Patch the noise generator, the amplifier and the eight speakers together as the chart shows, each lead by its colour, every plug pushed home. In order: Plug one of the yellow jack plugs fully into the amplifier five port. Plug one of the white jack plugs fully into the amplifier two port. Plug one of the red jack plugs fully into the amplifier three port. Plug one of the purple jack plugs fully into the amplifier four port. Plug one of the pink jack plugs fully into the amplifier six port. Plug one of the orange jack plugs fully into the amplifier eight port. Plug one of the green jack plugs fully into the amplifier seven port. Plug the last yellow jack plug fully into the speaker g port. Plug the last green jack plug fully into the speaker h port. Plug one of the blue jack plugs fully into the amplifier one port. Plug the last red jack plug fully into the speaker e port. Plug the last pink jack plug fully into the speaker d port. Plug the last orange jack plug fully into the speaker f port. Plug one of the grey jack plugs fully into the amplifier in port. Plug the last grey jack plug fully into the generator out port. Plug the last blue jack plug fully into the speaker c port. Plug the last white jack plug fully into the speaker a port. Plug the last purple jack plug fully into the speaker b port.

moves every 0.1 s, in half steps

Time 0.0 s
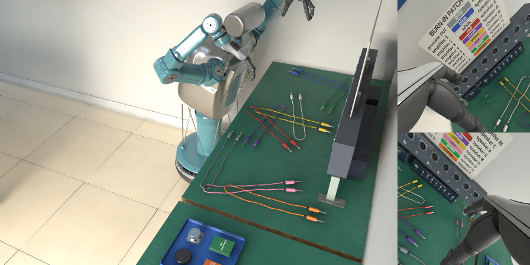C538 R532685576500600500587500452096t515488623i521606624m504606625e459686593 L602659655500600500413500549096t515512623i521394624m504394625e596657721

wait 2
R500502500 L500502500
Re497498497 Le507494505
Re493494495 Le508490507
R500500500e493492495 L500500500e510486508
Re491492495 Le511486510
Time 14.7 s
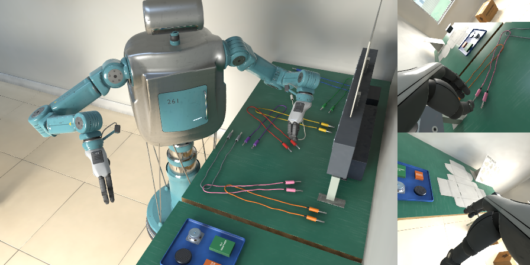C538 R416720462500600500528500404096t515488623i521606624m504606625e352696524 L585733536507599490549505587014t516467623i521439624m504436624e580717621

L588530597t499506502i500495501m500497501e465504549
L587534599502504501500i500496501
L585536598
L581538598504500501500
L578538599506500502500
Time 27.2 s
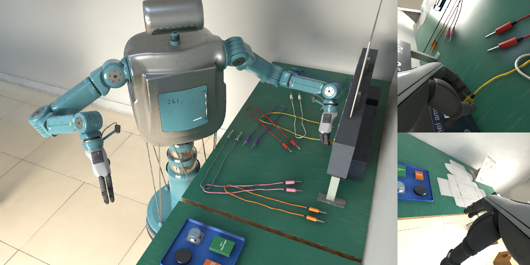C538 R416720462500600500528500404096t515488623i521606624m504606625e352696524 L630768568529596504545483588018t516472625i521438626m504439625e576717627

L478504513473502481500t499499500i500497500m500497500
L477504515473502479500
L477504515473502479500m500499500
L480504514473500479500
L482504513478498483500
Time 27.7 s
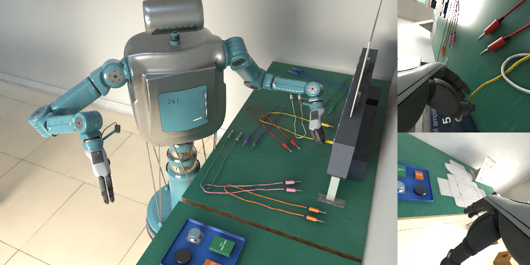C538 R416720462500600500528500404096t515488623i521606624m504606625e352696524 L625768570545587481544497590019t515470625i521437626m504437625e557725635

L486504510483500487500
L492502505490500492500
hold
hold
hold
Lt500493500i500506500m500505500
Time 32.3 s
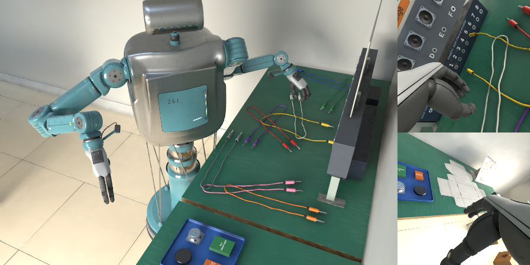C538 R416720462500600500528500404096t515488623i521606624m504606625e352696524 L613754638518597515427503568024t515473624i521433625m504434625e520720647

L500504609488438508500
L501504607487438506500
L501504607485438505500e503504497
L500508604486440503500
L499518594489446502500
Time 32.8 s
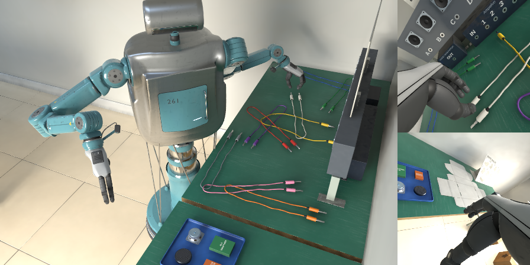C538 R416720462500600500528500404096t515488623i521606624m504606625e352696524 L613756666506600508402505519024t515473624i521433625m504434625e519719648

L500534562493464502500
L500544528497482501500
L500532506
L499514502
hold
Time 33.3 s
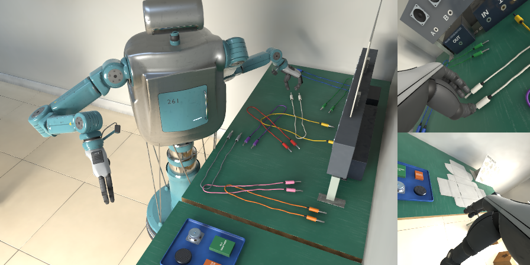C538 R416720462500600500528500404096t515488623i521606624m504606625e352696524 L613763672505600506400504506024t515473624i521433625m504434625e521721646

hold
hold
L500514494500502500500
L500530489500504500500
L500542487500506500500
L500542489500506500500
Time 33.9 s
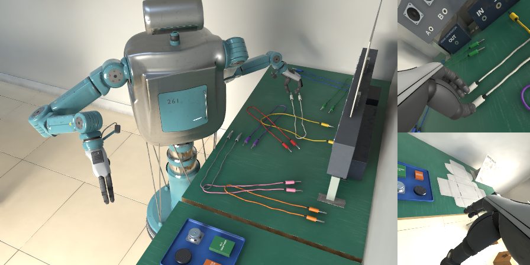C538 R416720462500600500528500404096t515488623i521606624m504606625e352696524 L613768670505600506400504509024t515473624i521433625m504434625e521723645

L500532494
L500524496
L501520498
L500518500
L500510500
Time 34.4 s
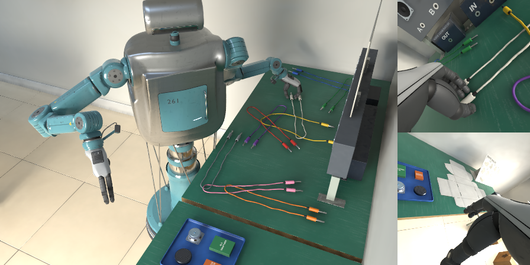C538 R416720462500600500528500404096t515488623i521606624m504606625e352696524 L613775669505600506401504510025t515473624i521433625m504434625e521724643

hold
hold
Lt500498500i500503500m500503500
Lt500495500i500505500m500505500
Li500505500m500505500
Li500505500m500505500
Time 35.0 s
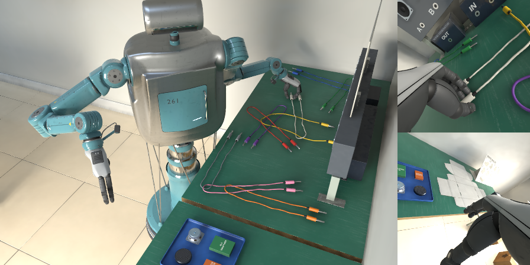C538 R416720462500600500528500404096t515488623i521606624m504606625e352696524 L612775669505600506401504510018t515471625i521438625m504439626e521724643

Lt500494500i500505500m500505500
Li500505500m500505500
Lt501494500i500505500m500506500
Lt501497500i500506500m500503500
Lt501493498i500503499m500502499
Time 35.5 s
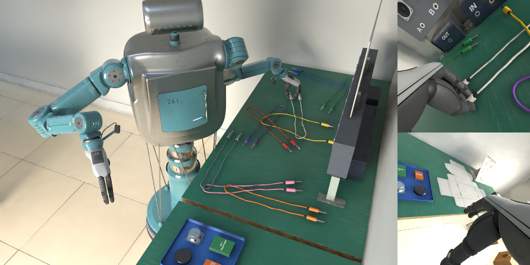C538 R416720462500600500528500404096t515488623i521606624m504606625e352696524 L613774669505600506401504510011t515469626i521444626m504444626e521724643

Lt502485495i500506497m500503497
Lt502478492i499509495m500505496
Li499511495m500506497
L500502500
L500484500
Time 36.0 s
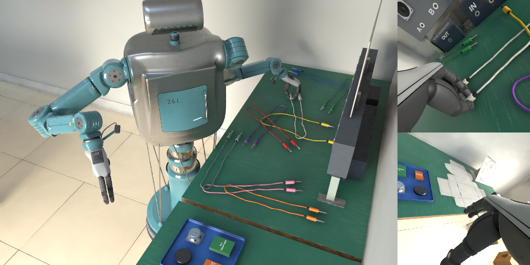C538 R416720462500600500528500404096t515488623i521606624m504606625e352696524 L612775669505600506401504510008t515466624i521444625m504444625e521724643

L502462501m500507497
L500438500e495488513
L502428494501506498500
L508436473500524500500
L513454447498544499500
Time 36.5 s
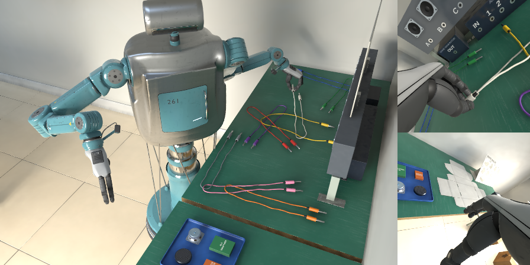C538 R416720462500600500528500404096t515488623i521606624m504606625e352696524 L614759665506600506402504522008t515466624i521444625m504444625e521721647

L517476432500558500500
L519492426500564500500
L520498424500566500500
L520500424498564499500
L519500426500564500500e557496502
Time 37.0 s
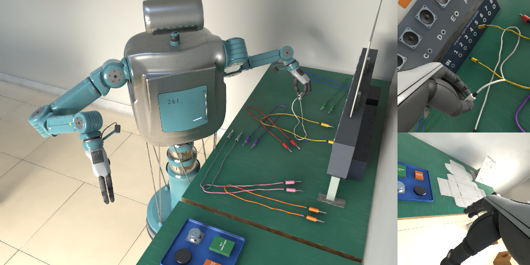C538 R416720462500600500528500404096t515488623i521606624m504606625e352696524 L618757646508600502430505571008t514466624i521444625m504444625e529717651

L519500426500564500500
L520500424500564500500
L520500424499564502500
L521498427500564500500
L521498427500564500500
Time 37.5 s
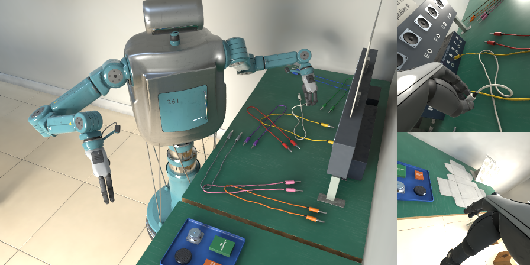C538 R416720462500600500528500404096t515488623i521606624m504606625e352696524 L624757626508600497481504598008t514466624i521444625m504444625e547714650

L519498426500564500500
L520500424500564500500
L523504425500562500500
L531512428500556500500
L540524438500542500500
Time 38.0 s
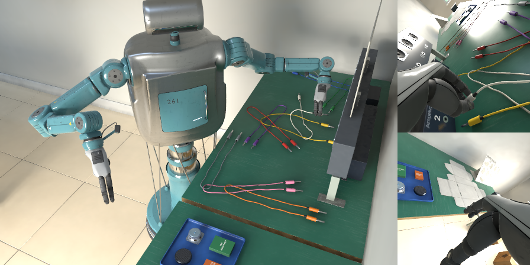C538 R416720462500600500528500404096t515488623i521606624m504606625e352696524 L630759606505600493535504593008t514466624i521444625m504444625e569710642

L547536449498526499500
L545540465500512500500
L538536478500504500500
L523522489
hold
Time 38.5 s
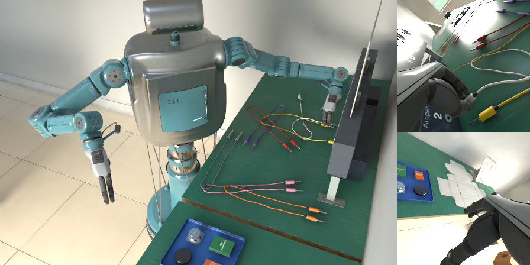C538 R416720462500600500528500404096t515488623i521606624m504606625e352696524 L639767599504600492544505590008t514466624i521444625m504444625e583708629

hold
hold
hold
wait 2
L501500503
hold
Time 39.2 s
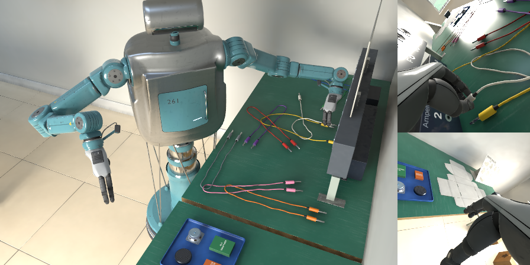C538 R416720462500600500528500404096t515488623i521606624m504606625e352696524 L639767600504600493543505590008t514466624i521444625m504444625e583708629

L500500500
hold
Lt501481494
L503500497500502500500
L507498492502506501500
L510498489502506501500
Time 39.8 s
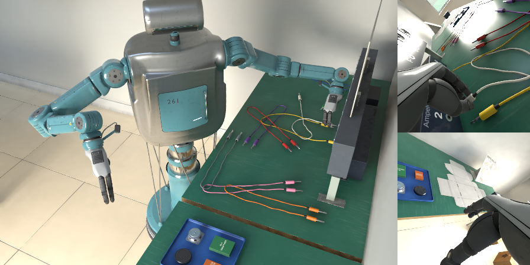C538 R416720462500600500528500404096t515488623i521606624m504606625e352696524 L640767599504600493545505589008t514466625i521444625m504444625e584707627

L512498492
L511498493
L513498494
L510500495
L505500498
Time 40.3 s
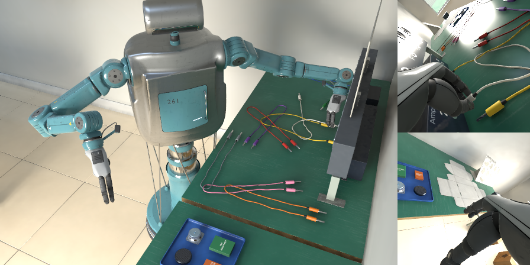C538 R416720462500600500528500404096t515488623i521606624m504606625e352696524 L643767597504600493546504589008t514466625i521444625m504444625e588705623

hold
hold
hold
L506500496499500497500t502479492i499514495m501509496
L514500492498500495500t502478492i499514494
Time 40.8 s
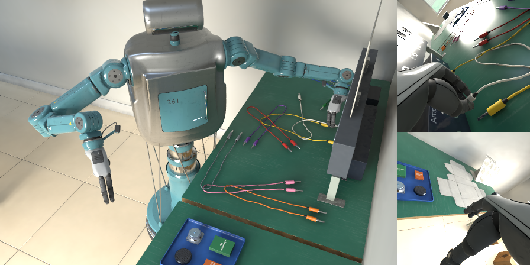C538 R416720462500600500528500404096t515488623i521606624m504606625e352696524 L644767597505600493546504589008t514466625i521444625m504444625e588705623

L514500490503500491500
L510500491511500487500
L505500491521500484500
L501502492530500483500
L499502491532500482500
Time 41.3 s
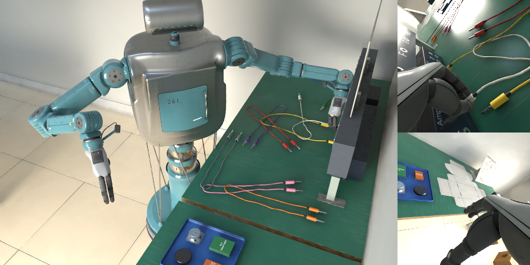C538 R416720462500600500528500404096t515488623i521606624m504606625e352696524 L646767595517598510546483587008t514466625i521444625m504444625e585706626

L499500491527500484500
L498500495516500491500
L499500497506500496500
hold
L500500500
hold
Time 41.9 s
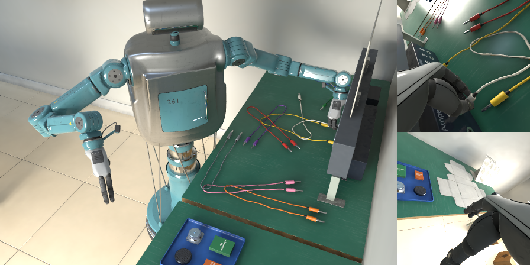C538 R416720462500600500528500404096t515488623i521606624m504606625e352696524 L646767595523595520544472585008t514467625i521444625m504444625e584706629

Lt501488496i500507497m500504498
Lt501500500i500501500m500501500
L499500502t500501500i500499500m500499500
Lt500501500i500498500m500498500
L497502503496502499500t500501500i500498500m500498500
L492502505489502494500t500502500i500497500m500497500
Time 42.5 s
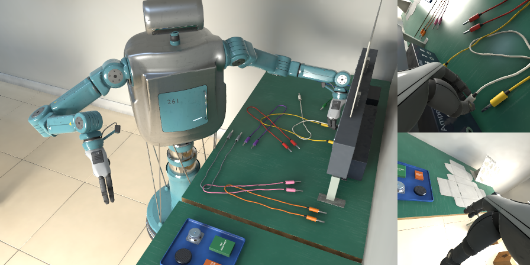C538 R416720462500600500528500404096t515488623i521606624m504606625e352696524 L645767595524596517545473585013t514469625i521441625m504442626e583706630

L486502510481504489500t500503500i500496500m500494500
L482502513476504485500i500496500
L480502514472504483500t501500499
L480504514470502483500
L480504514468502482500t501498500
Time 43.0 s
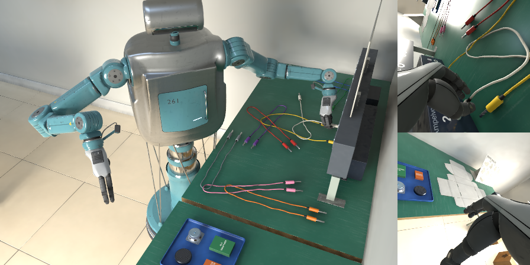C538 R416720462500600500528500404096t515488623i521606624m504606625e352696524 L641768597538593494544488589019t515471624i521437625m504436626e571714637

L482504515469502480500t500499500
L482504515473500481500
L485504512478498485500
L491504507485498490500
L497502503493500495500
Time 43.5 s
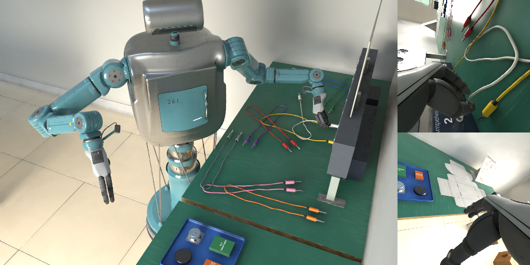C538 R416720462500600500528500404096t515488623i521606624m504606625e352696524 L638768600549584476543500590018t515470624i521437625m504436626e558721639

hold
hold
Lt500495500i500505500m500506500
hold
Li500505500m500506499
Lt500496500i500505500m500506499
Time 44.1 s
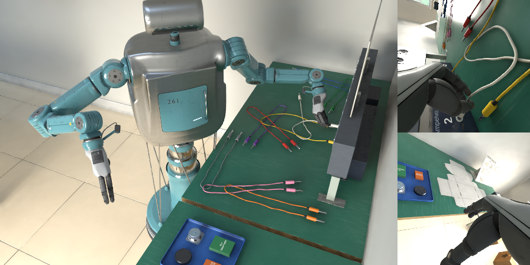C538 R416720462500600500528500404096t515488623i521606624m504606625e352696524 L638768600549584476543500590009t515465624i521442625m504442626e558721639

Lt500496500i500505500m500506500
Lt500496500i500505500
Lt500495500i500506500m500505500
Lt500495500i500506500m500500499
Lt500494499i500507498
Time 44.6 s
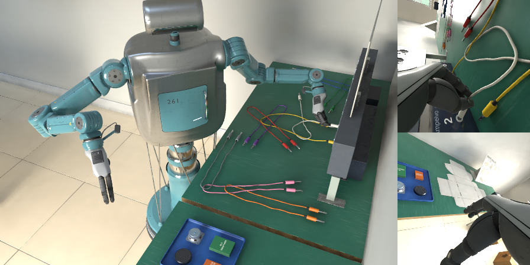C538 R416720462500600500528500404096t515488623i521606624m504606625e352696524 L638768600549584476543500590000t515462625i521448626m504447626e558721639

Lt500493499i500504498m500502499
L501500498t500491497i499507498m500504499
hold
L506500496
L515500493t500490497i499507498m500503499
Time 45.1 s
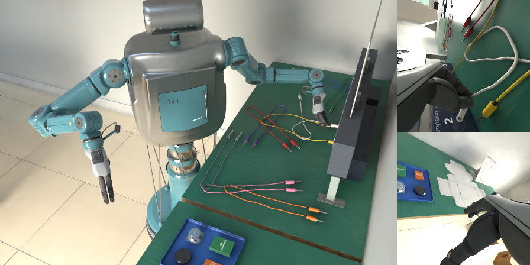C538 R416720462500600500528500404096t515488623i521606624m504606625e352696524 L638768599549584476543500590000t516462625i521450626m504449625e559721639

L523500489t500490497
L531500486
L536500484
L542500484
L533502487
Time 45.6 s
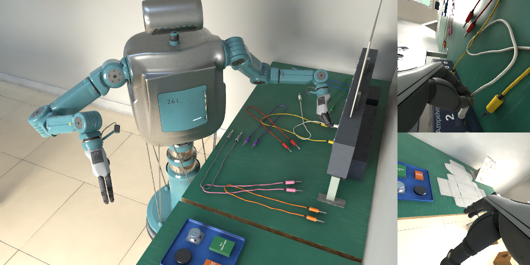C538 R416720462500600500528500404096t515488623i521606624m504606625e352696524 L642768597548585476544500590000t517460625i521450626m504450624e563720636

hold
hold
Lt499491497
Lt499490496i499507497
L526500493
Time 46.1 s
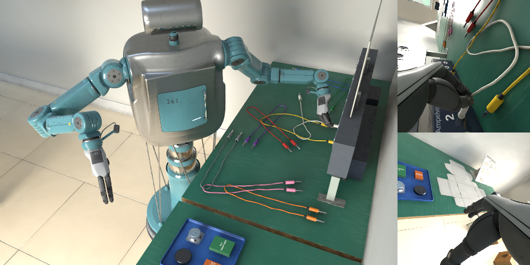C538 R416720462500600500528500404096t515488623i521606624m504606625e352696524 L642768597547585476544500590000t518459625i521449626m504450623e564720636

L514500497499500497500t498495498i499502499m500497502
L504500501500500500500t498506499i500492500m500489502
L502502501t498513500i500483501m500487501
Lt498514500i500485499m500486501
L501500498t498511500m500491500
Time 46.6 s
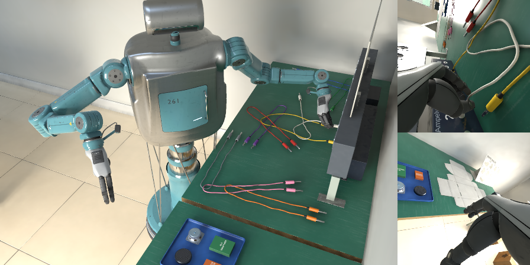C538 R416720462500600500528500404096t515488623i521606624m504606625e352696524 L642768597547585476544500590013t516467624i521439626m504440625e564720636

Lt499504500i500497499
hold
L497496501i500501500
L492480504
L484462509t500499500
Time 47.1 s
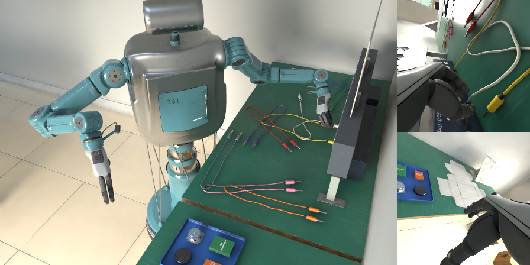C538 R416720462500600500528500404096t515488623i521606624m504606625e352696524 L641767597548585476544500590025t515473624i521434625m504433625e563720637

L468448516
L450444520499502502500
L428448510504512508500
L411458493507526515500
L411478463512538526500
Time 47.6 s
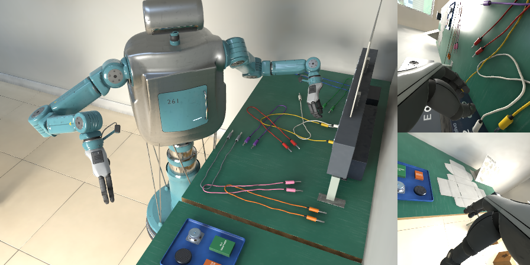C538 R416720462500600500528500404096t515488623i521606624m504606625e352696524 L626754600541588475552500586024t515473624i521434625m504433625e554716646

L419498438518548532500
L423506427524552532500e564470490
L423510425526554529500
L427514428526552527500
L434522435526546522500
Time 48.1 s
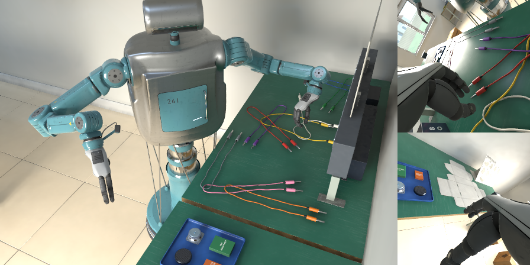C538 R416720462500600500528500404096t515488623i521606624m504606625e352696524 L604755582507598484583503555024t515473624i521434625m504433625e568710642

L457536456519530513500
L478546479508514507500
L493532495501504503500
L498512499
hold
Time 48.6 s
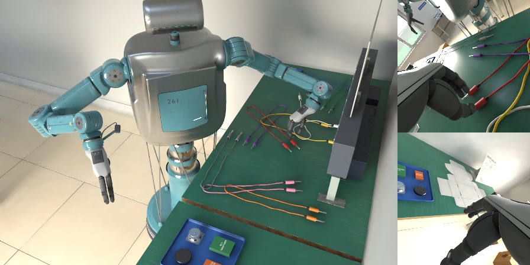C538 R416720462500600500528500404096t515488623i521606624m504606625e352696524 L597763577499600492590505543024t515473624i521434625m504433625e573711637

hold
hold
L499516502500502500500
L499532504
L499542504500502500500
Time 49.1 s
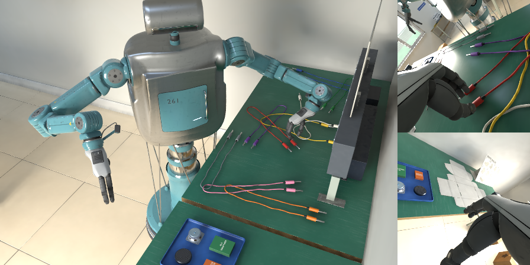C538 R416720462500600500528500404096t515488623i521606624m504606625e352696524 L597767577498600492591505542024t515473624i521434625m504433625e573711637

L499540504500502500500
L499532502500502500500
L499524502
L500518500
L500516500
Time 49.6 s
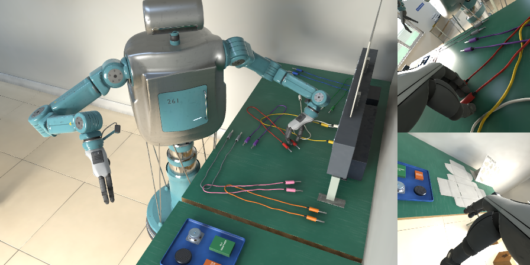C538 R416720462500600500528500404096t515488623i521606624m504606625e352696524 L597774578498600492591505541024t515473624i521434625m504433625e572714635

L500510500
hold
hold
Lt500497501i500503501m500504501
hold
Lt500496500i500504500m500504500
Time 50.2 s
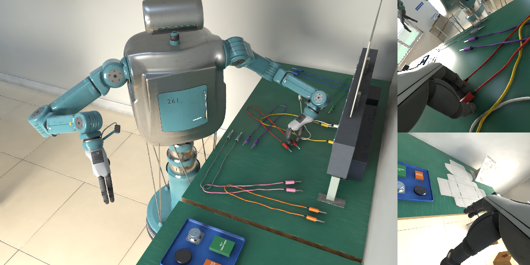C538 R416720462500600500528500404096t515488623i521606624m504606625e352696524 L597775578499600492591504541021t515471625i521436626m504436626e572714635

Lt500494500i500506500m500506500
Lt500493500i500506500m500506500
Li500506500m500505500
Lt500492499i500507499m500506499
Lt500495498i500502499m500501499
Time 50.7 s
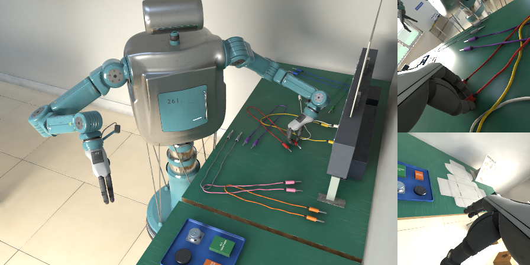C538 R416720462500600500528500404096t515488623i521606624m504606625e352696524 L597774578499600492591504541011t515468626i521443626m504443626e572714635

Lt501488497i499505498m500502499
Lt502481494i499509496m500504498
Lt502478492i499512495m500506497
hold
L498496499i499512495m501507497
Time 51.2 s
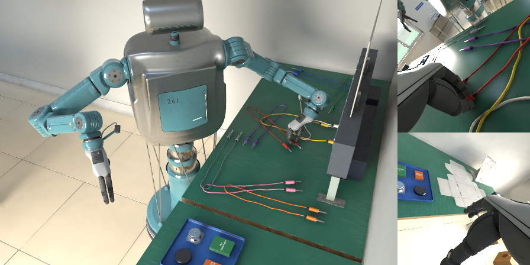C538 R416720462500600500528500404096t515488623i521606624m504606625e352696524 L597775578499600492591504541008t515466625i521443625m504443625e572714635

L498476499
L500450500t502480493i499513495
L500432500
L515432512500488500500
L545444529500468500500
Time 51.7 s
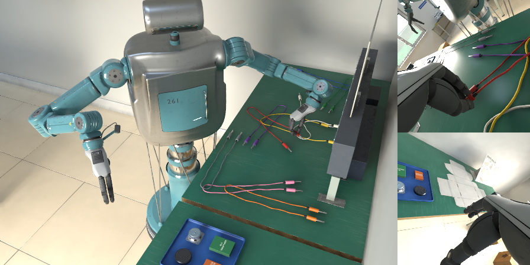C538 R416720462500600500528500404096t515488623i521606624m504606625e352696524 L599761579499600492588504547008t515466625i520443625m504443625e573710638

L569464545500450500500
L583484552500440500500
L587498552500438500500
L590506546500440500500
L584518531501452498500
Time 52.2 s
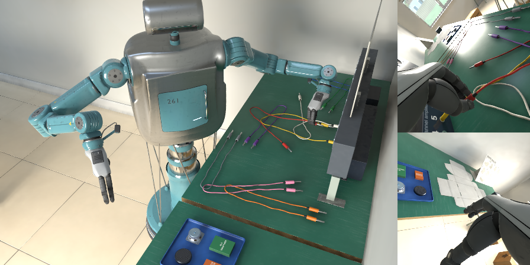C538 R416720462500600500528500404096t515488623i521606624m504606625e352696524 L621758592503600492553505584008t515466625i520443625m504443625e571709640

L577532511501468498500
L564540494501484498500
L551540485501494498500
L535530487501498498500
L515514493
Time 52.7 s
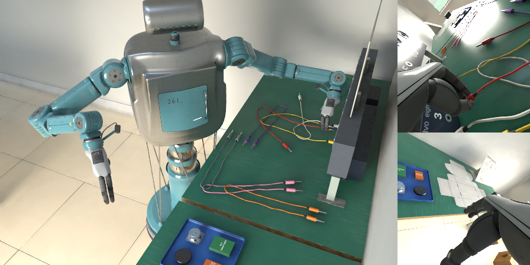C538 R416720462500600500528500404096t515488623i521606624m504606625e352696524 L634767590504600492544505590008t515466625i520443625m504443625e579710631

hold
L500500500501500498500
L500500500
L501500498
L505498493
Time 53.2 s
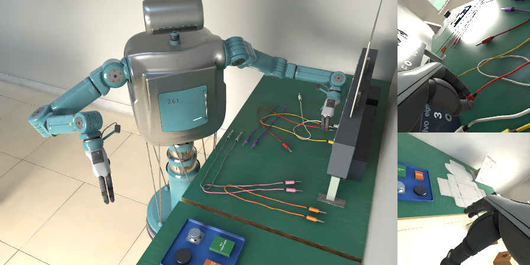C538 R416720462500600500528500404096t515488623i521606624m504606625e352696524 L635767590504600493543504590008t515466625i520443625m504443625e580710631

L510498491499502502500
L512498490
L514500492
L513500494502500501500
L510500495
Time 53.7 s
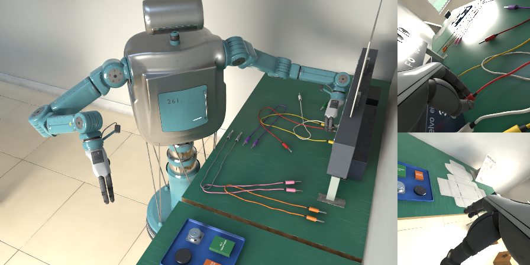C538 R416720462500600500528500404096t515488623i521606624m504606625e352696524 L638767588503600493544505590008t515466625i520443625m504443625e583708627

L506500496
hold
hold
hold
L507500498499500497500t502478492i500515495
L513500494500500496500t502477491i500515494m500508496
